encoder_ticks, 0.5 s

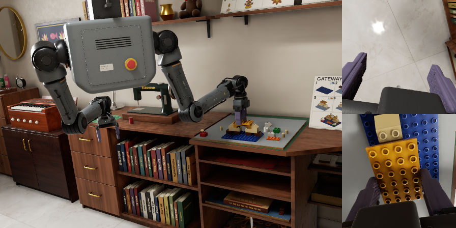R joints -5 11 69 99 27 -109 50, 127 -673 855, 0 0 -100, -59 81 0, 63. L joints 15 -9 -28 79 -7 -97 36, 463 -12 799, 0 0 -100, 0 -100 0, 94. Torso joints 467. Base. Camera -1371 257 1367, 91 -33 -25, -36 -93 -9
1994,2175,2830,3172,2353,806,2615,63,2221,1941,1724,2946,1973,947,2462,94,467,0,0,2048

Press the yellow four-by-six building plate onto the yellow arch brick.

2004,2165,2834,3148,2354,837,2605,53,2221,1941,1725,2948,1972,946,2462,94,466,0,0,2048
